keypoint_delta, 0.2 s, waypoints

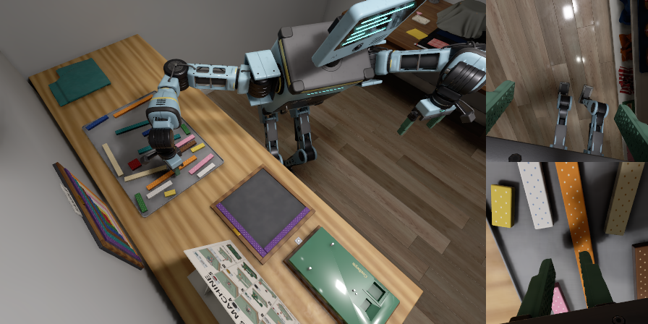R -257 899 525, 1 100 -1, -67 2 74, 28. L 615 652 562, 0 100 0, -96 0 -28, 110. Base. Camera 948, 2 85 53, 100 -3 0

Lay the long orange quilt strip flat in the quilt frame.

R485506507500500501500500501 L500500500
